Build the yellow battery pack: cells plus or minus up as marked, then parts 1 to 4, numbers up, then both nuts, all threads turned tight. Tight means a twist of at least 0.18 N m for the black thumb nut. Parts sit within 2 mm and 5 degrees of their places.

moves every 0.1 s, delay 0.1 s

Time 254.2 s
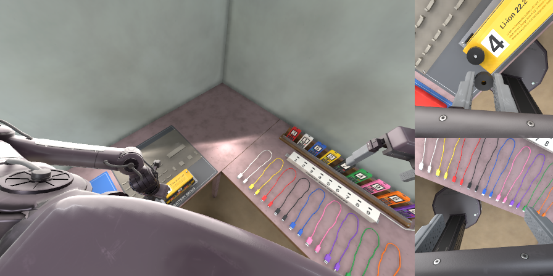C554 R608591288500600500594500465110e614505215 L452672298500600500597499476024e387567295 E520554

L528499535500509500500
L527502534500508500500
L526503532501507500500
L525503531501507500500
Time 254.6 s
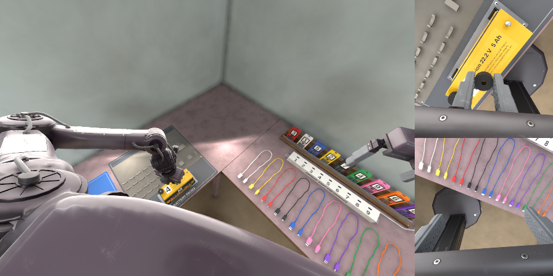C554 R608591288500600500594500465110e614505215 L465672314500600500593500463024e399574306 E520554

L523503530500507500500
L519503524500506500500
L514502517500504500500
L508501509
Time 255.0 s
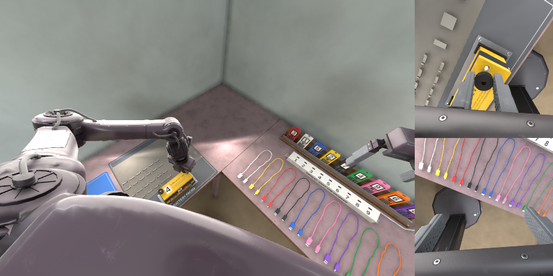C554 R608591288500600500594500465110e614505214 L474674325500600500589500455024e406577310 E520554

L502500503501501499500
hold
L498499499500500500500
hold
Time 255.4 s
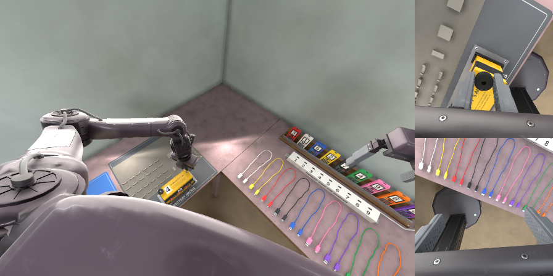C554 R607591288500600500594500465110e614505214 L476674328500600500588500453024e408578312 E520554

hold
L500500499500496500500e502498503
L499500498500491500500
L499500497500487500500
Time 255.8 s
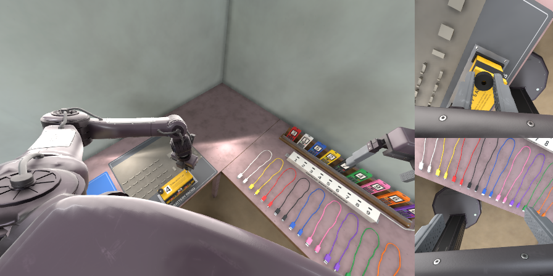C554 R608591288500600500594500465110e614505215 L476674328500600500589500455024e408577312 E520554

L498500496500484500500
L498500496500482500500
L498500497500481500500
L499500497500482500500
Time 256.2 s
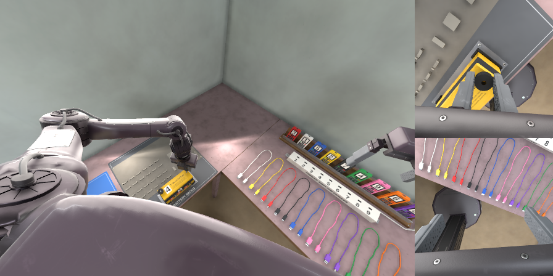C554 R608591288500600500594500465110e614505214 L475674327500600500597500478024e408578311 E520554

L499500497500482500500
L499500497501482500500
L498500496501484500500
L498500497500487500500
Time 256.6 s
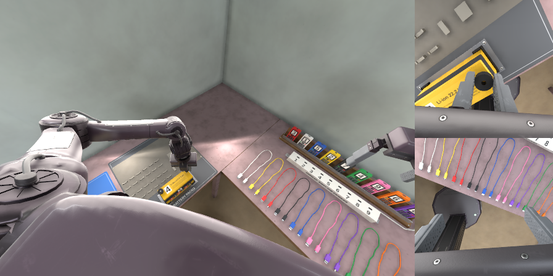C554 R608591288500600500594500465110e614505214 L475674326500600500600500506024e407579310 E520554

L499500498500490500500
L499502499500494500500
L499505499
L500506499
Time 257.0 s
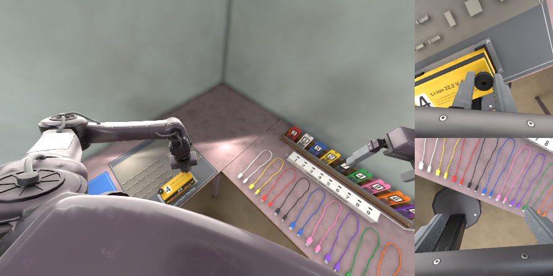C554 R608591288500600500594500465110e614505215 L474675325500600500598500521024e407580310 E520554

L500505499
L500503499
hold
hold
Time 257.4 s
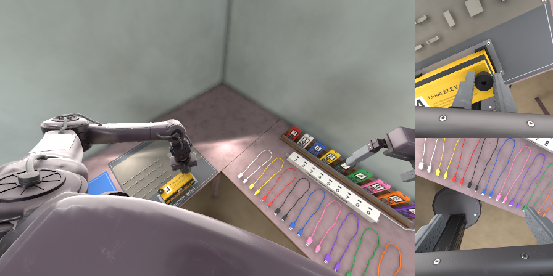C554 R608591288500600500594500465110e614505215 L474677325500600500598500522024e407581310 E520554

hold
L500502499
L500502499500502499500
L500501499500511499500
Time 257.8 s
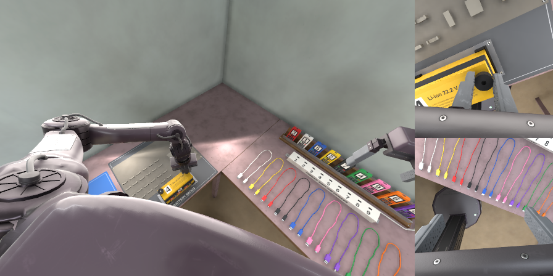C554 R608591288500600500594500465110e614505215 L474678325500600500598500521024e408581309 E520554

L500500499500523500500e503496504
L500500499500538500500
L500500499500550500500
L500500499500556500500
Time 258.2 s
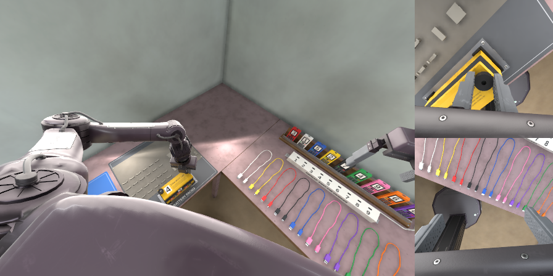C554 R608591288500600500594500465110e614505215 L474678325500600500597500477024e408580310 E520554

L500500499500557500500e504492507
L500500499500556500500
L500500499500556500500
L500500499500557500500
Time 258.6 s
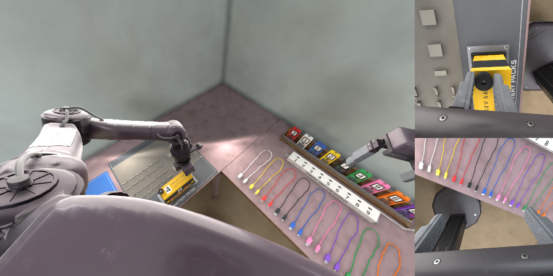C554 R608591288500600500594500465110e614505215 L474678325500600500536500407024e409576313 E520554

L500500499500557500500
L499500500500556500500e505492507
L499500500500556500500
L500500500500557500500
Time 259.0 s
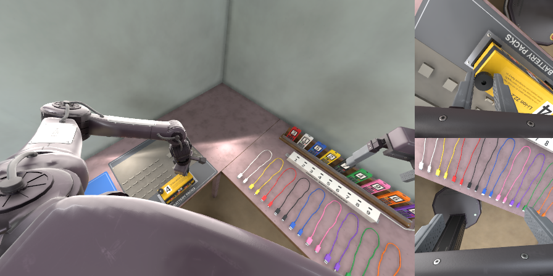C554 R608591288500600500594500465110e614504215 L474678325500600500462500408024e409573315 E520554

L500500500500557500500
L500500500500556500500e507491507
L500500500500556500500
L500500500500557500500
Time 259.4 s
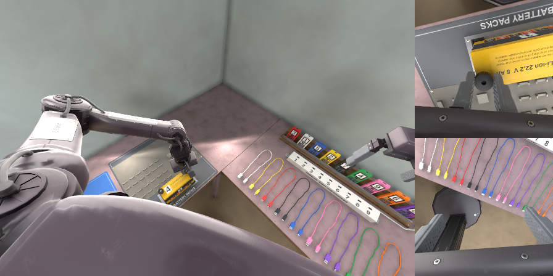C554 R608591288500600500594500465110e614505215 L474678325500600500402500480024e411569317 E520554

L500500500500557500500
L500500500500557500500
L501500500501556500500e509491507
L501499500501556500500
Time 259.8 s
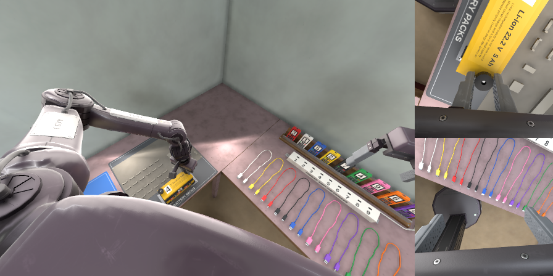C554 R608591288500600500594500465110e614505215 L474678325500600500421500561024e414566320 E520554

L501499500500557500500
L501499500500557500500
L501499500501557500500
L501499500500556500500
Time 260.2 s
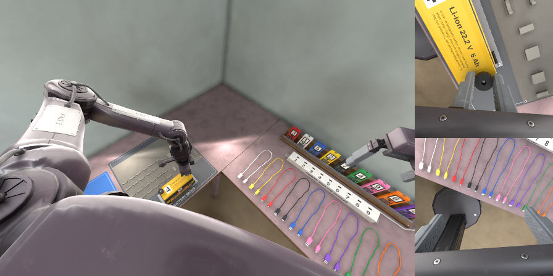C554 R608591288500600500594500465110e614505215 L474678325500600500485500599024e415563321 E520554

L501499500500556500500e505497503
L501499500500557499500
L501499500500553499500
L501499499500532500500
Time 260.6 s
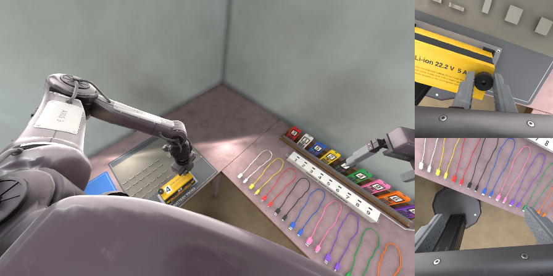C554 R608591288500600500594500465110e614505215 L474678325500600500565500576024e417560322 E520554

L501499499500511500500
hold
hold
L501499499500497500510
